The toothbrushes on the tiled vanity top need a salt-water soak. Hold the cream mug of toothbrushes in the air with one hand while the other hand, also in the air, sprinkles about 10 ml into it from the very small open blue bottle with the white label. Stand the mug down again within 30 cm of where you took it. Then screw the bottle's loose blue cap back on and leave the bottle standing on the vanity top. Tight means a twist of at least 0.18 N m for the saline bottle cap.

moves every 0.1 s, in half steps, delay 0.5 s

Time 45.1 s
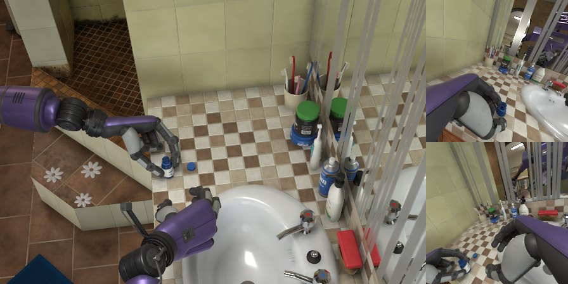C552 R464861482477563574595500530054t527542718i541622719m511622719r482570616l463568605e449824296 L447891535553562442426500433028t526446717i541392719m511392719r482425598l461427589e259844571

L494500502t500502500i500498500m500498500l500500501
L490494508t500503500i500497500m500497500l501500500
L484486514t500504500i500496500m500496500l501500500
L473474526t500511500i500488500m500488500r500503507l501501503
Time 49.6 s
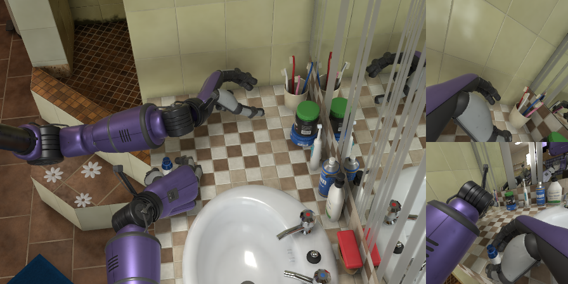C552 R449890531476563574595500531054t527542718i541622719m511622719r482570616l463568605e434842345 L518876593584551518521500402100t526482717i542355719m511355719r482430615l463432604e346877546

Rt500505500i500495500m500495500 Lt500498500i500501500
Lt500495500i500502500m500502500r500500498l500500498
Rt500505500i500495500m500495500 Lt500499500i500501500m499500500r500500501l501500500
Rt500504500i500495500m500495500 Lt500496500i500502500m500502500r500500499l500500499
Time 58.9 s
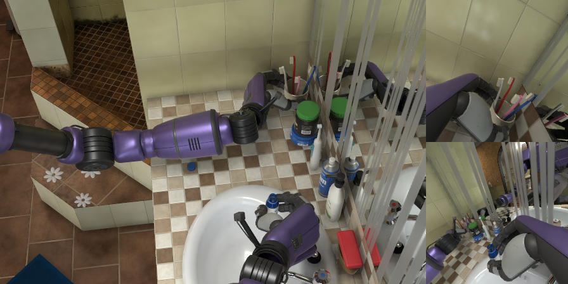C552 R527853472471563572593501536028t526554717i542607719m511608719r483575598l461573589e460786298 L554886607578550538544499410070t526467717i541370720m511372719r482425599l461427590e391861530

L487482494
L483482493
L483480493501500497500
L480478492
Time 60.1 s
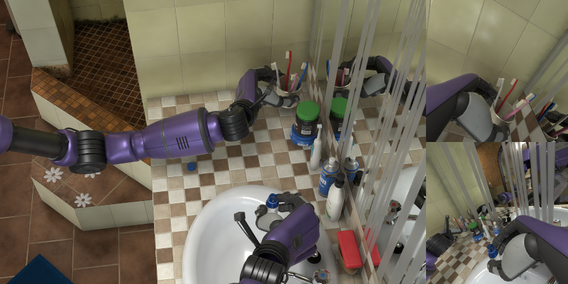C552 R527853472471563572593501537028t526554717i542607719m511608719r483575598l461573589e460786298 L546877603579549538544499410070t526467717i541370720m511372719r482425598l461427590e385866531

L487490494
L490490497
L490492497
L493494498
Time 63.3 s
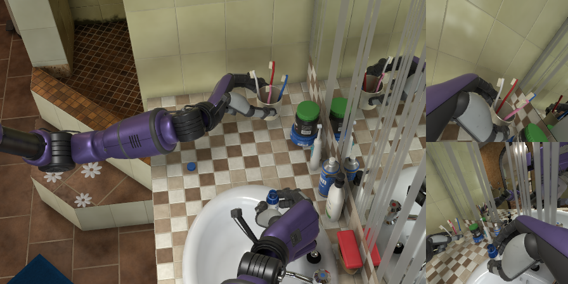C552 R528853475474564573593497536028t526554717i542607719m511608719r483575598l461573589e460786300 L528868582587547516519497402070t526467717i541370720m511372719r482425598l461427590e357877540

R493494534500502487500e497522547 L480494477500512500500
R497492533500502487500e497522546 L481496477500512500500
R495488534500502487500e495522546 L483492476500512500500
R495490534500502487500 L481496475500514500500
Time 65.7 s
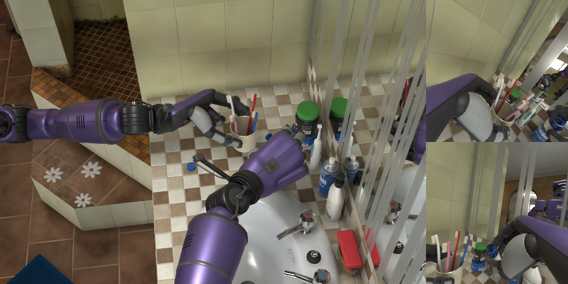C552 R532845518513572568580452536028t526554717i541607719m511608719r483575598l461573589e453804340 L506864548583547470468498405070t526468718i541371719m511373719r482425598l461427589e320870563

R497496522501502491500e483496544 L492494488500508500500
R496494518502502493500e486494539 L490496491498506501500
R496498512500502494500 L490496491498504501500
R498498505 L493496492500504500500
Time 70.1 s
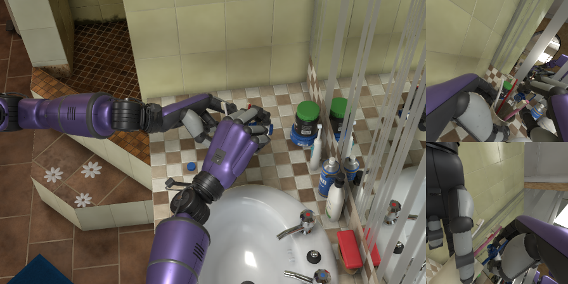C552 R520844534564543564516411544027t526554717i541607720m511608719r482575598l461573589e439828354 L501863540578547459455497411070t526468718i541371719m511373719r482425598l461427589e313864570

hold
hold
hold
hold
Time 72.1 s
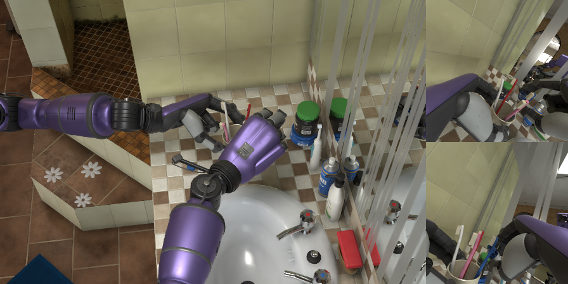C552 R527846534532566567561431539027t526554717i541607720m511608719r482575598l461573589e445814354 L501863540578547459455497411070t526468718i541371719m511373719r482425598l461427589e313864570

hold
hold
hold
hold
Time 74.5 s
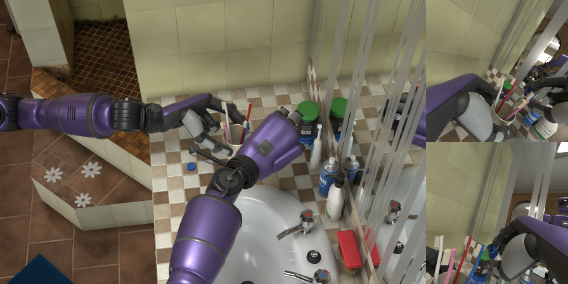C552 R533844533523570568570439538027t526554717i541607720m511608719r482575598l461573589e448803356 L501863540578547459455497411070t527468718i541370720m511372719r482425598l461427589e313864570

hold
hold
hold
hold
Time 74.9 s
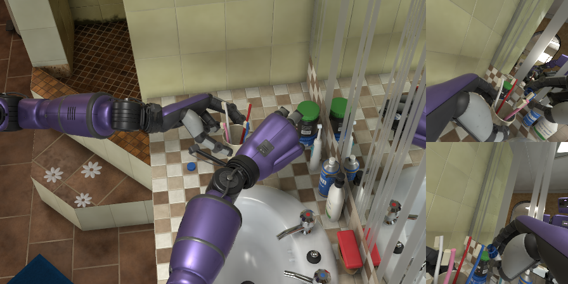C552 R533844533523570568570439538027t526554717i541607720m511608719r482575598l461573589e448803356 L501863540578547459455497411070t526468718i541370720m511372719r482425598l461427589e313864570

hold
hold
hold
hold
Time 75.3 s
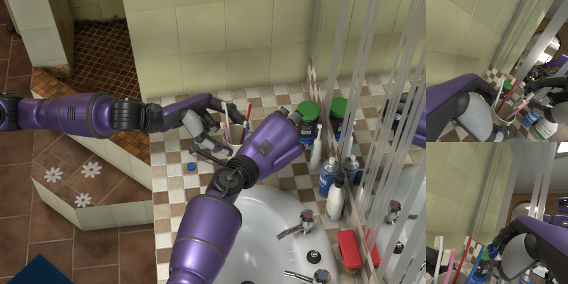C552 R533844533523570568570439538027t526554717i541607720m511608719r482575598l461573589e448803356 L501863540578547459455497411070t526468718i541370720m511372719r482425598l461427589e313864570

hold
hold
hold
hold
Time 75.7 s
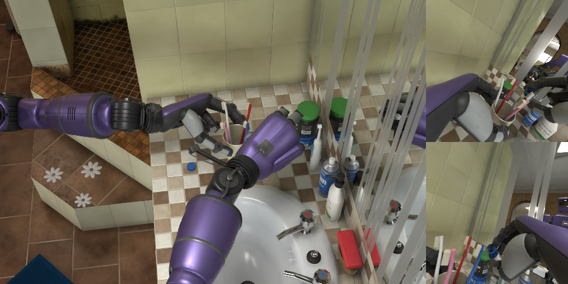C552 R533844533523570568570439538027t526554717i541607720m511608719r482575598l461573589e448803356 L501863540578547459455497411070t526468718i541370720m511372719r482425598l461427589e313864570

hold
hold
hold
hold
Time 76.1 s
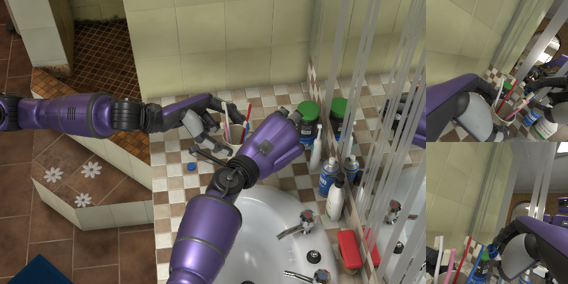C552 R533844533523570568570439538027t526554717i541607720m511608719r482575598l461573589e448803356 L501863540578547459455497411070t526468718i541370720m511372719r482425598l461427589e313864570

hold
hold
hold
hold
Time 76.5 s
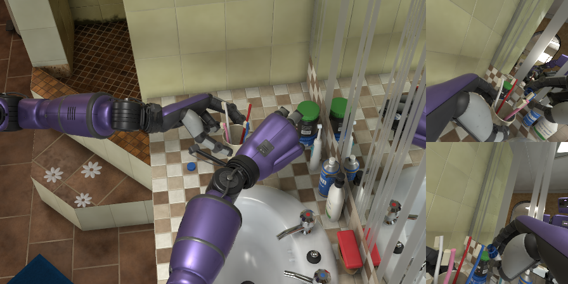C552 R533844533523570568570439538027t526554717i541607720m511608719r482575598l461573589e448803356 L501863540578547459455497411070t526468718i541370720m511372719r482425598l461427589e313864570

hold
hold
hold
hold
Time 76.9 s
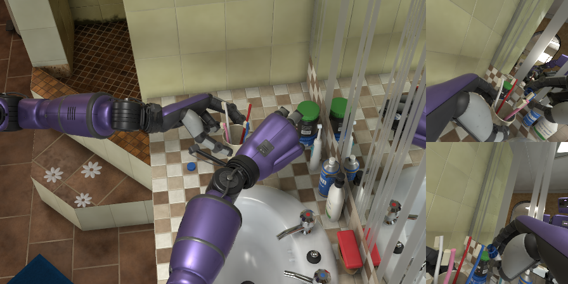C552 R533844533523570568570439538027t526554717i541607720m511608719r482575598l461573589e448803356 L501863540578547459455497411070t526468718i541370720m511372719r482425598l461427589e313864570

hold
hold
hold
hold
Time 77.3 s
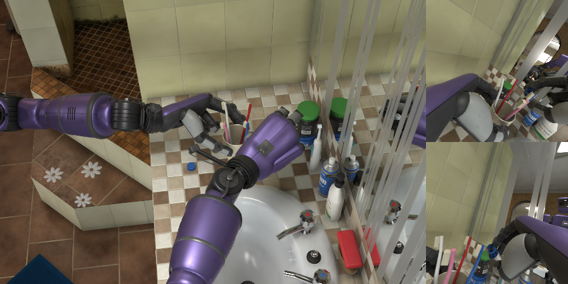C552 R533844533523570568570439538027t526554717i541607720m511608719r482575598l461573589e448803356 L501863540578547459455497411070t526468718i541370720m511372719r482425598l461427589e313864570

hold
hold
hold
hold
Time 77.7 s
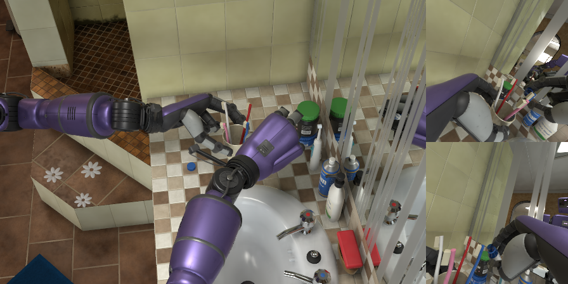C552 R533844533523570568570439538027t526554717i541607720m511608719r482575598l461573589e448803356 L501863540578547459455497411070t526468718i541370720m511372719r482425598l461427589e313864570

hold
hold
hold
hold
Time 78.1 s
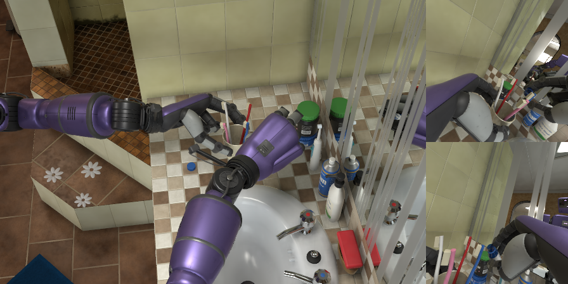C552 R533844533523570568570439538027t526554717i541607720m511608719r482575598l461573589e448803356 L501863540578547459455497411070t526468718i541370720m511372719r482425598l461427589e313864570

hold
hold
hold
hold
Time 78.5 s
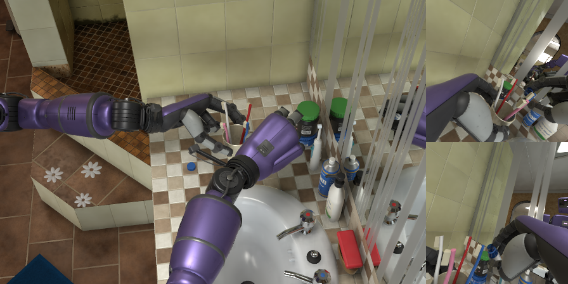C552 R533844533523570568570439538027t526554717i541607720m511608719r482575598l461573589e448803356 L501863540578547459455497411070t526468718i541370720m511372719r482425598l461427589e313864570

hold
hold
hold
hold
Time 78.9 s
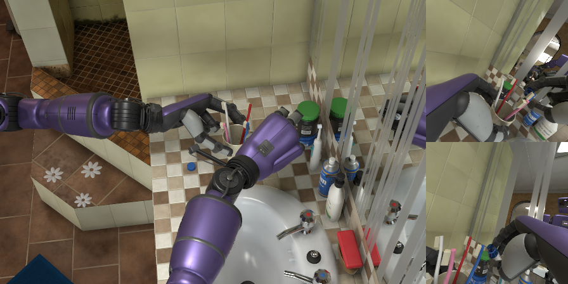C552 R533844533523570568570439538027t526554717i541607720m511608719r482575598l461573589e448803356 L501863540578547459455497411070t526468718i541370720m511372719r482425598l461427589e313864570

hold
hold
hold
hold
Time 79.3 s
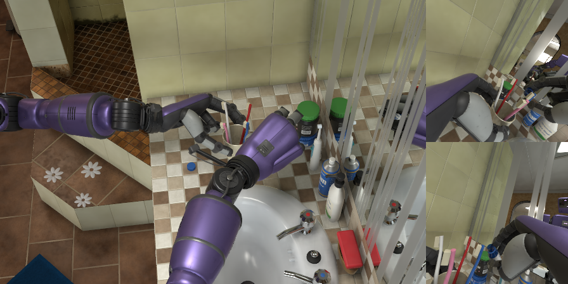C552 R533844533523570568570439538027t526554717i541607720m511608719r482575598l461573589e448803356 L501863540578547459455497411070t526468718i541370720m511372719r482425598l461427589e313864570

hold
hold
Lt500481497i500510498
hold
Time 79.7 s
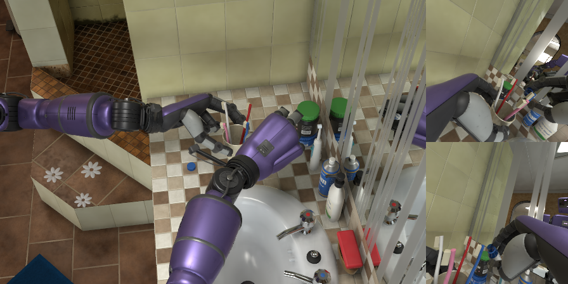C552 R533844533523570568570439538027t526554717i541607720m511608719r482575598l461573589e448803356 L501863540578547459455497411070t526468718i541370720m511372719r482425598l461427589e313864570

hold
hold
hold
hold
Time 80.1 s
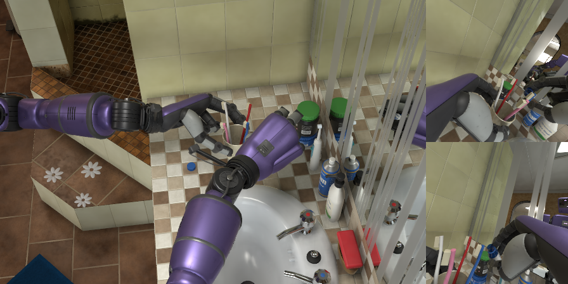C552 R533844533523570568570439538027t526554717i541607720m511608719r482575598l461573589e448803356 L501863540578547459455497411070t526468718i541370719m511372719r482425598l461427589e313864570

hold
hold
hold
Lt503481497i499509499
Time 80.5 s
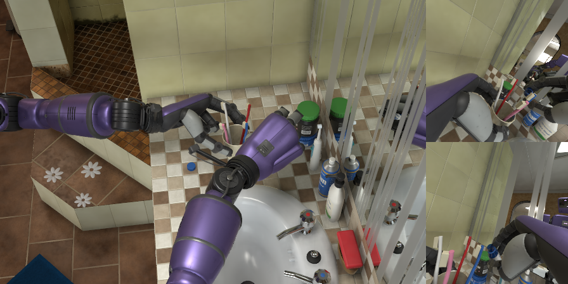C552 R533844533523570568570439538027t526554717i541607720m511608719r482575598l461573589e448803356 L501863540578547459455497411070t525468718i542371719m511372719r482425598l461427589e313864570

hold
hold
hold
hold
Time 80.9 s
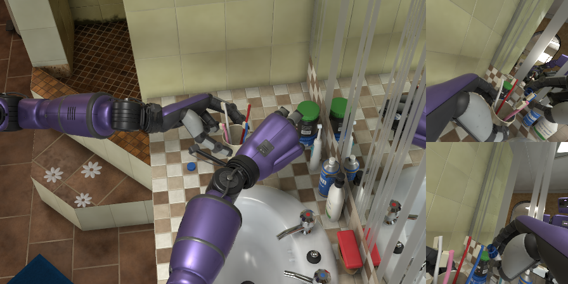C552 R533844533523570568570439538027t526554717i541607720m511608719r482575598l461573589e448803356 L501863540578547459455497411070t525468718i542371719m511372719r482425598l461427589e313864570

hold
hold
hold
hold
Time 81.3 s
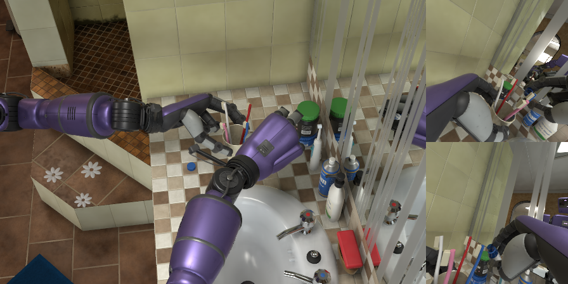C552 R533844533523570568570439538027t526554717i541607720m511608719r482575598l461573589e448803356 L501863540578547459455497411070t526468718i542370719m511372719r482425598l461427589e313864570

hold
hold
hold
hold
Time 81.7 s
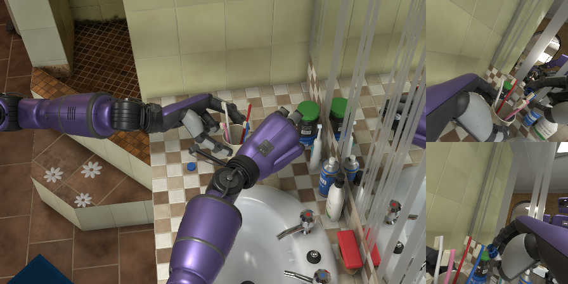C552 R533844533523570568570439538027t526554717i541607720m511608719r482575598l461573589e448803356 L501863540578547459455497411070t526468718i542370719m511372719r482425598l461427589e313864570

hold
hold
hold
hold
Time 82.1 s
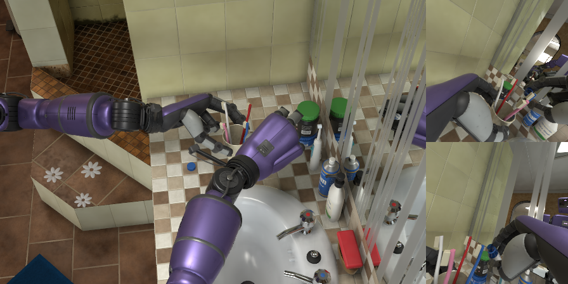C552 R533844533523570568570439538027t526554717i541607720m511608719r482575598l461573589e448803356 L501863540578547459455497411070t526468718i542370719m511372719r482425598l461427589e313864570

hold
hold
hold
hold
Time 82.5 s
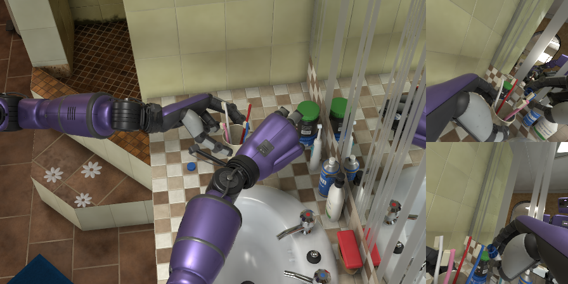C552 R533844533523570568570439538027t526554717i541607720m511608719r482575598l461573589e448803356 L501863540578547459455497411070t526468718i542370719m511372719r482425598l461427589e313864570

hold
hold
hold
hold
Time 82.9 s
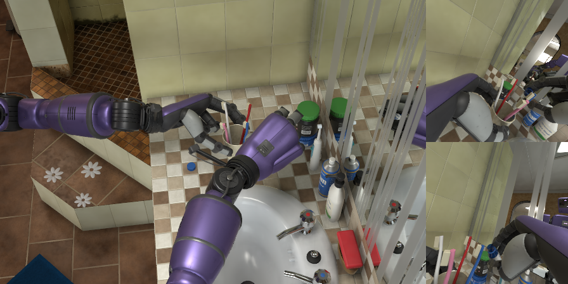C552 R533844533523570568570439538027t526554717i541607720m511608719r482575598l461573589e448803356 L501863540578547459455497411070t526468718i542370719m511372719r482425598l461427589e313864570

hold
hold
hold
hold
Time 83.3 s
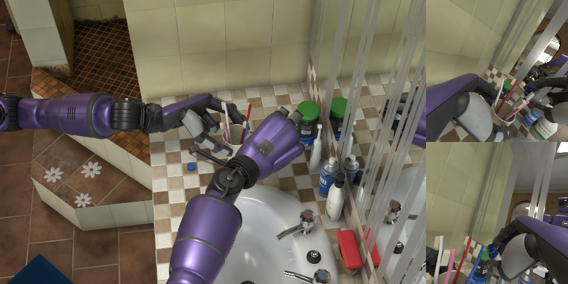C552 R533844533523570568570439538027t526554717i541607720m511608719r482575598l461573589e448803356 L501863540578547459455497411070t526468718i542370719m511372719r482425598l461427589e313864570

hold
hold
hold
hold
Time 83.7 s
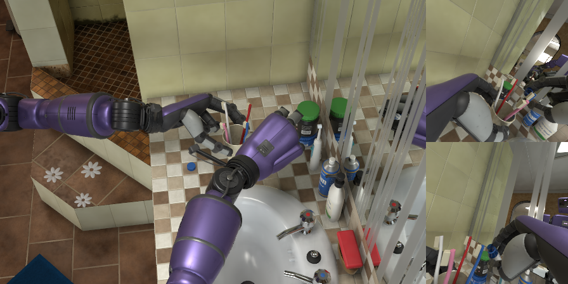C552 R533844533523570568570439538027t526554717i541607720m511608719r482575598l461573589e448803356 L501863540578547459455497411070t526468718i542370719m511372719r482425598l461427589e313864570

Lt503481497
hold
hold
hold
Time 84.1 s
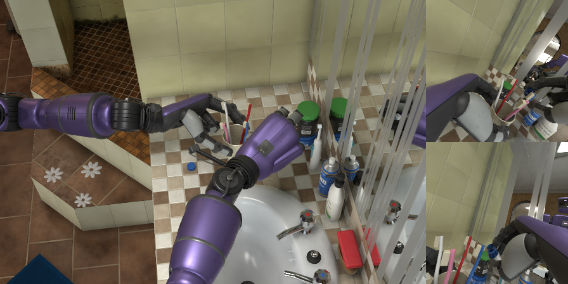C552 R533844533523570568570439538027t526554717i541607720m511608719r482575598l461573589e448803356 L501863540578547459455497411070t526468718i542370719m511372719r482425598l461427589e313864570

hold
hold
hold
hold
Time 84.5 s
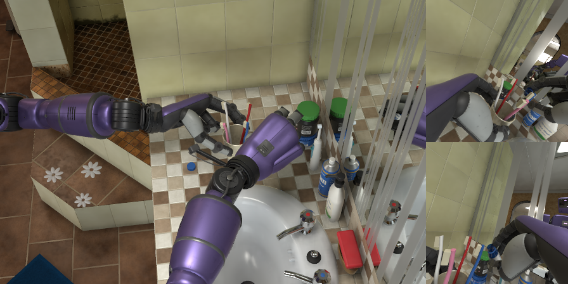C552 R533844533523570568570439538027t526554717i541607720m511608719r482575598l461573589e448803356 L501863540578547459455497411070t527468718i542370720m511372719r482425598l461427589e313864570

hold
R496498495499500504500 L498498501
R497498491501500508500 L499498503499498498500
R499498484501502515500 L500498506
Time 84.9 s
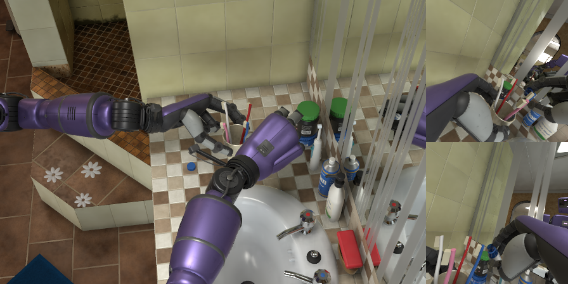C552 R533844533523570568570439538027t526554717i541607720m511608719r482575598l461573589e448803356 L501863540578547459455497411070t527468718i542370720m511372719r482425598l461427589e313864570

R499502477501502523500 L503500508500496500500
R499502473503502527500 L503498509500494500500
R498506469502502531500e510456499 L503498509500494500500
R495508468501502534500e508456499 L505498513500492500500
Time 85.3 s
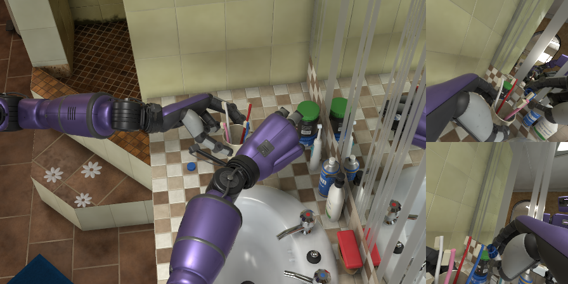C552 R533844532522570568571441538027t526554717i541607720m511608719r482575598l461573589e449802356 L501863540578547459455497411070t527468718i542370720m511372719r482425598l461427589e314864570

R491508467500500532500e508456499 L508500516500492500500
R488510466500500532500e508464497 L510500518500492500500
R485510463500502530500e506478494 L509500520502490499500
R479512463499502528500e504494488 L510502522500488500500
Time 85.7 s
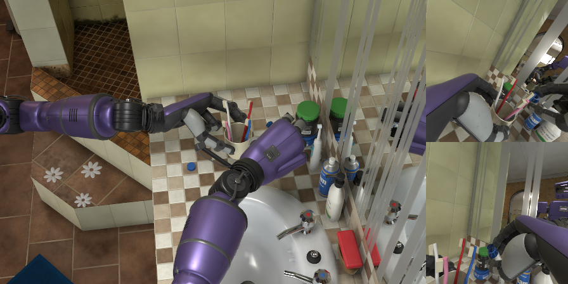C552 R533844528512570570581452535027t526554717i541607720m511608719r482575598l461573589e451797352 L502863542580547462458497409070t527468718i542370720m511372719r482425598l461427589e315865568

R474510462500502525500e505498484 L512500523499488498500
R469516458499502522500e507500477 L512500523500488500500
R465516455500504519500e509504470 L512502523502486499500
R458522453500504517500e507512464 L512500521502486499500
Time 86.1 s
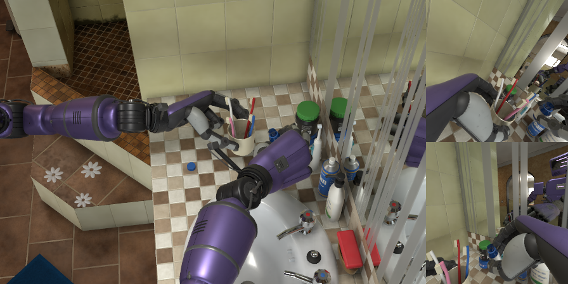C552 R532846521496569572591472532027t526554717i541607720m511608719r482575598l461573589e454792346 L505864546582547466463497407070t527468718i542370720m511372719r482425598l461427589e317868566

R451524451499502515500e505518460 L512500523500486500500e549514477
R444526449498502513500e501524455 L513500525500488500500
R439528447499502511500e500528451 L513502525500488500500
R432532445499502509500 L512498523500488500500
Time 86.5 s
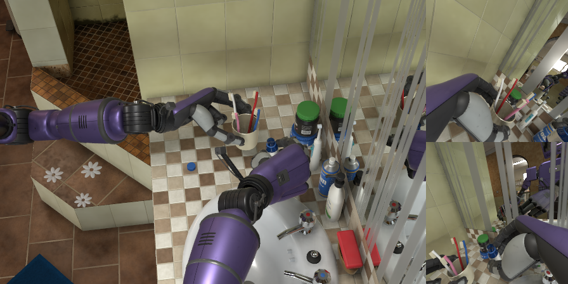C552 R529847513488566574595487527027t526554717i541607720m511608719r482575598l461573589e456794337 L508864552584547473471497404070t527468718i542370720m511372719r482425598l461427589e322871561

R428534444498502507500 L512500523500486500500
R425534443498500505500e492536446 L513500525502486499500
R423534442497500503500e490534446 L512500523502486499500
R423532442497502503500e488534447 L512502523500488500500
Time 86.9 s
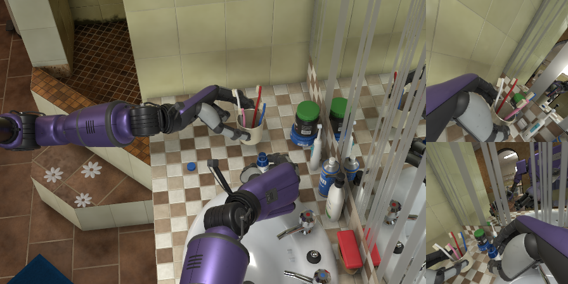C552 R521850502487563576598496520027t526554717i541607720m511608719r482575598l461573589e457800324 L512865557586547481480498402070t527468718i542370720m511372719r482425598l461427589e327873557

R423534442498502505500e484536448 L514500523499488498500
R425532443499502504500e482534449 L513500525500486500500
R427530443499502503500e481532450 L514500523500486500500
R431530446497502503500e481528456 L514500523500488500500
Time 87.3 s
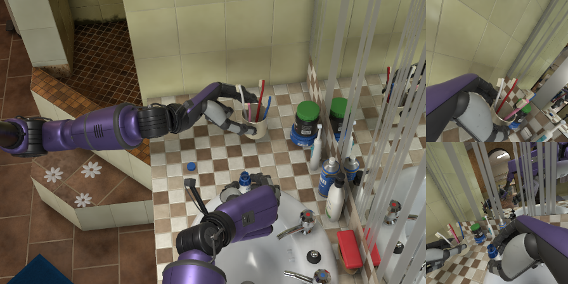C552 R507855489491563577599497514027t526554717i541607720m511608719r482575598l461573589e455812309 L516866563587547490489498401070t527468718i542370720m511372719r482425598l461427589e333876553

R437526452497502503500e482524460 L512502523502488499500
R447522461499500503500e487516468 L513502525502486499500
R459518468499500503500 L512502523500486500500
R472512480 L514502523500488500500
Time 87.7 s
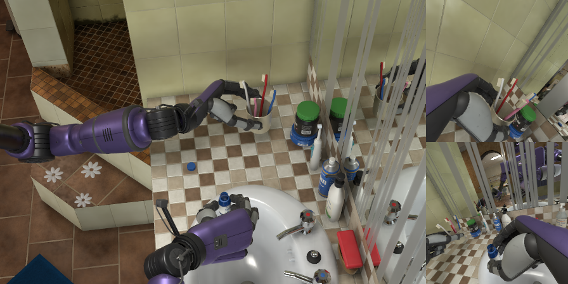C552 R493861476496562578600498507027t526554717i541607720m511608719r482575598l461573589e450822297 L520867569588547498498498400070t527468718i542370720m511372719r482425598l461427589e339877549

R482508489 L515500525500488500500
R488502496 L513504525500488500500
R495500498498498501500 L512504523500486500500
L512502523500486500500
